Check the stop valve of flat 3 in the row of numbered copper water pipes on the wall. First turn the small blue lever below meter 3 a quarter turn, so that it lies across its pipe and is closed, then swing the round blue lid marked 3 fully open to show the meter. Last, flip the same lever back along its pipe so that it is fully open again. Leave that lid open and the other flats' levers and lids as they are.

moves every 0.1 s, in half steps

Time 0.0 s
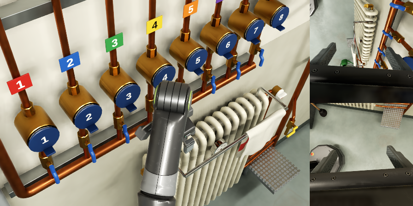C549 R727798426457587524560508580110e743776345 L518696396508595531445478581110e507689321

R502498497 L503502492
L504504490501502503500
L506506490498504506500e501496498
L510512488496508514500e504486490
R502500497 L516520482495512523500e505480489
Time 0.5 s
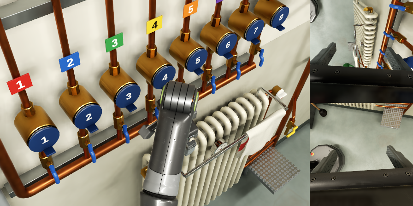C549 R727798426457587524560508580110e743776345 L519698395502596529451476584110e508688320

L519524481493516529500e508474484
L518526483491518530500e514466483
L515526488491518530500e516460482
L513528491493518529496e519458486
L509530496493520529500e524454489
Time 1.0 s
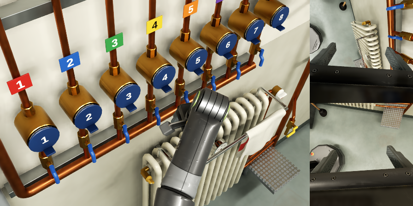C549 R727798426457587524560508580110e743776345 L523705393478595523474472592110e511680316

L506530502492520528487e529448492
L504528505492520528500
L501528506493520529480
L497530508492520528500
L494532510492520528490
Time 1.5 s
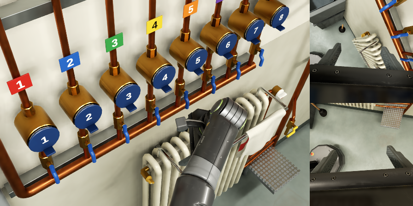C549 R727798426457587524560508580110e743776345 L523714396457588521500476597081e518668316

L491532511492522528500
L488532511490522527488
L481532511490522527500
L473532516492522528481
L461532525494524525500
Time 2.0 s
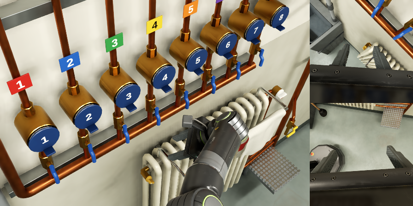C549 R727798426457587524560508580110e743776345 L518724402440576525526489596046e523663322

L448532533493526522483
L433530538494524520500
L423528536495522518500
L433522526497516512500
L454512513498510506500
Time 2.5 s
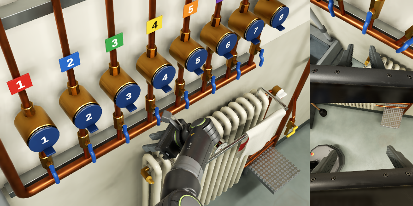C549 R727798426457587524560508580110e743776345 L500732412434568534545500589034e516674325

L476502504500506504500
L493496496
hold
hold
hold
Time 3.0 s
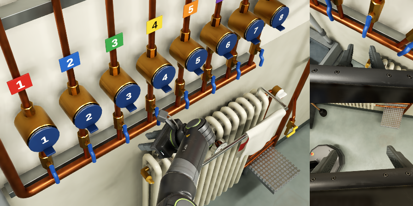C549 R727798426457587524560508580110e743776344 L498733413434567535547500588034e514677325

hold
hold
R502502497
R502506497e498506503 Le510492504
R502512497e498512506 Le511498502
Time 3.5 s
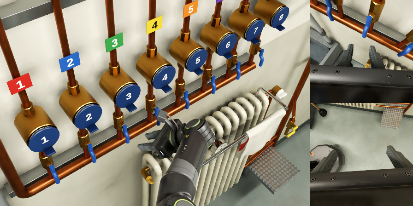C549 R727799426457587524560508580110e743777344 L498733413434567535547500588034e514678325

R501516498e498516506 L502494494e511504502
R501520498e498524506 Le512510500
R502526497e500528504 Le510514499
R502528497e500526504 Le511512498
R502532497e498532503 Le513512499
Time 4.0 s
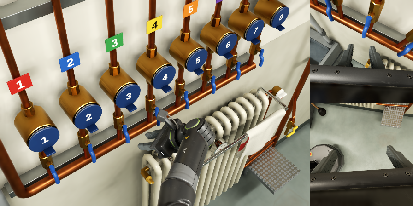C549 R727807426457587524560508580110e743784345 L498733413434567535547500588034e514684324

R502536497e497534505 Le515512498
R502538497e497536505 Le517512499
R501538498e498538503 Le520510498
R501540498e497538505 Le522510500
R501540498e498538503 Le522508500
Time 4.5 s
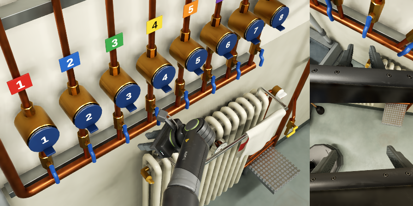C549 R727818426457587524560508580110e743795345 L498732413434567535547500588034e517690322

R502540497e498538503 Le523508501
R502540497e498538503 Le523508501
R502540497e498538503 Le525508502
R501538498e498538503 Le525508502
R501534498e500536504 Le525510502
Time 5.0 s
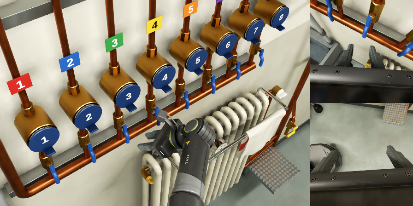C549 R727830426457587524560508580110e743806344 L498732413434567535547500588034e521694321

R501530498e500534504 Le525510502
R502526497e500528504 L500498496e524508503
R502522497e498522503 Le518504505
R502518497e498516503 L502500494e516502505
R500514496e498514503 Le514502504
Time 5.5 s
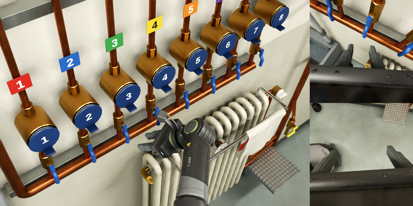C549 R727836426457587524560508580110e743814345 L498733413434567535547500588034e525698320

R499510497e498510503
R501504498
L502500497
hold
hold
L492504502500506500500
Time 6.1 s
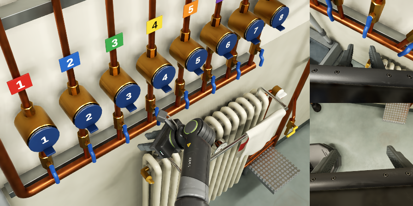C549 R727837426457587524560508580110e743815345 L498733413434567535547500588034e526699320

L480512509500514500500
L464522520500524500500
L453530529500532500500
L455534530501532498500
L464532527503528499500
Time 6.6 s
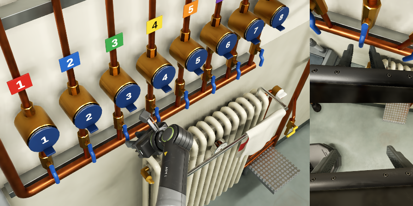C549 R727837426457587524560508580110e743815345 L488739420445567549566500575034e515713320

L477526521502516501500
L485520512
L496506502
L502500497
hold
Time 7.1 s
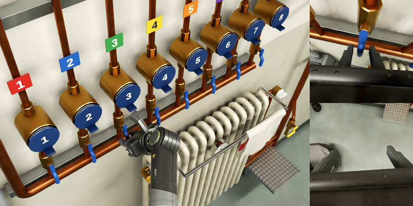C549 R727837426457587524560508580110e743815345 L484744425448567553571500570034e514715322

L500500493500502500465
hold
L502498494
hold
hold
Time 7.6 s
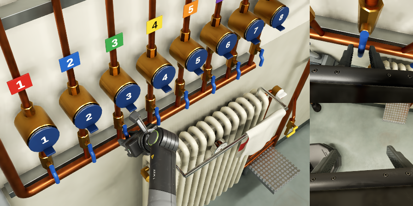C549 R727837426457587524560508580110e743815345 L483744425449567553572500569028e513716322

hold
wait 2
L503498495
hold
hold
L500498493496500507500
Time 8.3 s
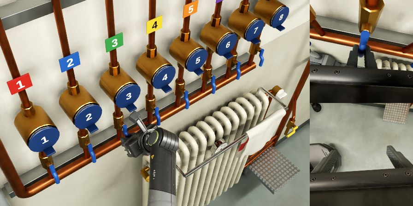C549 R727837426457587524560508580110e743815345 L483744424448567553572500570013e514716322

L496498491490500515500
L491496485482502524500
R501500498 L487494483477502533500
L486492481473502535500
L486490481473502535500
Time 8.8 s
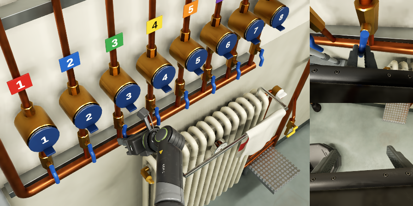C549 R727837426457587524560508580110e743815345 L480744422434561543569528566013e518710324

L484488480474502533500
L486488481472502532500
L486484481472502532500
L486482481472502532500
L486480481472502532500
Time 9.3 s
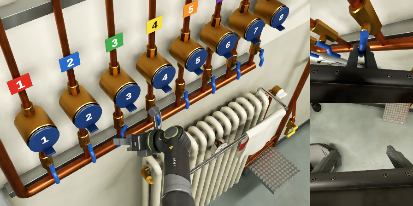C549 R727837426457587524560508580110e743815345 L476741420418548532558561554013e522706327

L486478481472500532500
L487476483473500531500
L487474483475500532500
L489470484475500532500
L489468484475500532500
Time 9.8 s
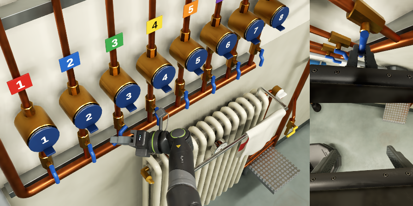C549 R727837427457587524560508580110e743815345 L474737418408530524537586535013e525704331

L491466485475500532500
L492464486475498532500
L494462487477498533500
L496460488478500531500
L498458489478500531500
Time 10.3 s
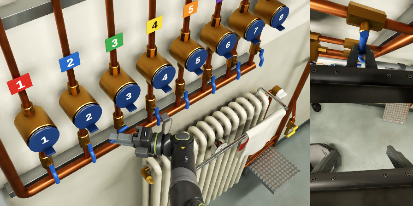C549 R727837427457587524560508580110e743815344 L472733417403509520511599512013e527704334

L499456490478500531500
L501458491483498527500
L503462492490500520500
L503466492497500512500
L501468491500500512522
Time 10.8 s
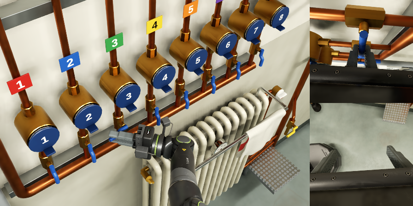C549 R727837427457587524560508580110e744815344 L472730417402499520498600499013e527704335

L502478489
L502488489
L502490489
hold
R497500501
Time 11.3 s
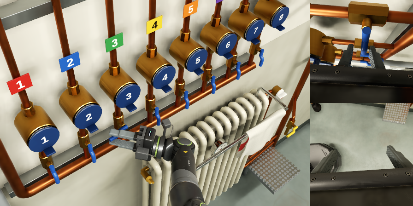C549 R727837426457587524560508580110e743815344 L473729415402494520494600500035e527704336

hold
hold
hold
hold
R502498497
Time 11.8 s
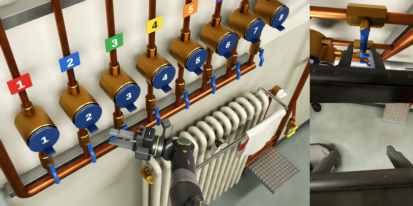C549 R727837426457587524560508580110e743815345 L472730416402494520494600499035e527704336

hold
hold
hold
hold
L504494493
hold
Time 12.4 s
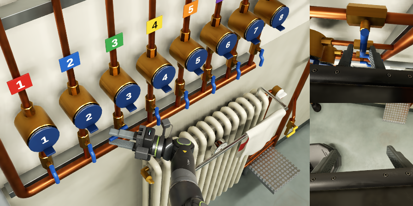C549 R727837426457587524560508580110e743815345 L472729416402494520494600499035e527705336

L503494492
L502496494
hold
L503496495
L512496493503500495500
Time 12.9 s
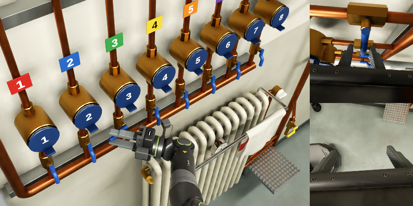C549 R727837426457587524560508580110e743815345 L473729416402494520494600499035e526705336

L521498492506500490500
L531498489512502481500
L535496487516502472500
L533494485519502467500
L535490487520502468500
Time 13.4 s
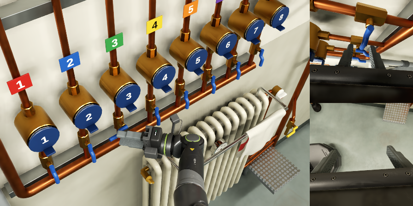C549 R727837426457587524560508580110e743815345 L480729414403512522515598511035e527701331

L532486487519502470500
L529480488519502470503
L526478488520500468500
L524474489522500469505
L521470490523500472500
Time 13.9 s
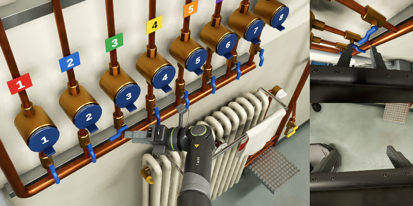C549 R727837426457587524560508580110e743815345 L488724412411535528543585530040e527699323

L518470490521500471500
L515468491523500472500
L513466491523500472503
L512466493523502472500
L510466495524502473500
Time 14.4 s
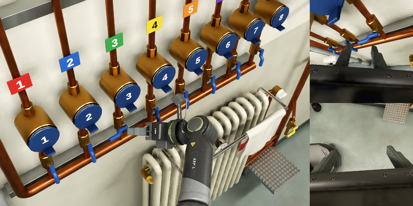C549 R727837426457587524560508580110e743815345 L492716410423552538564562545043e526698317

L508466495526500474500
L506464499526500474503
L504462500526500474500
L502462501526502474500
L501464503526502474500
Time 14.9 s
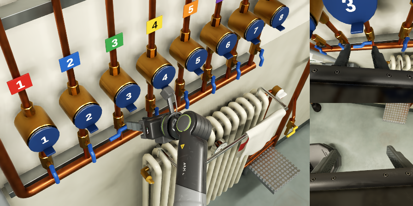C549 R727837426457587524560508580110e743815345 L492706411438559553577530557046e525698313

L497466505527502477500
L495466508527502477500
L494470510523502479500
L492476512516502486500
L492484512
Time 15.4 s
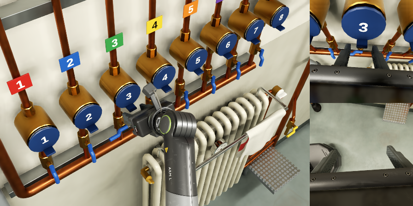C549 R727837426457587524560508580110e743815345 L490698415452557566581501558046e525699312

L497492505503500499500
L501496498
hold
L502498494500500500460
L503498495500500500460
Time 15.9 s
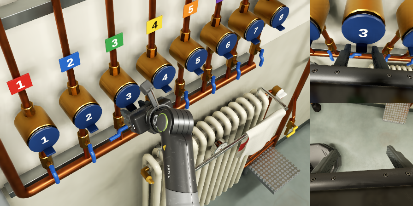C549 R727837426457587524560508580110e743815345 L489697416452557567581500558046e526698313

L502498497500500500460
hold
hold
L503498495500500500464
hold
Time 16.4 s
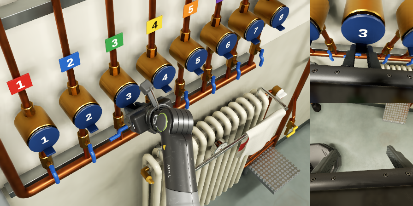C549 R727837426457587524560508580110e743815345 L489697416452557567581500558023e526698313

hold
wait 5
L504498493502500501500
L512492481503500502500
R502498497 L523484467503500502500
L531474456505500503500
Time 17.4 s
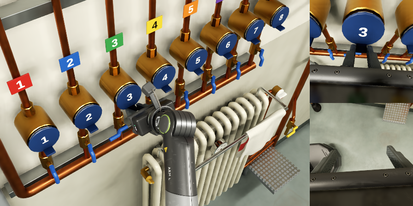C549 R727837427457587524560508580110e743815345 L491696414452556567581500559024e524699311

L533462452507500507500
L530452457509502508500
L525446464510502506500
L519440474512502510500
L513436480515502510500
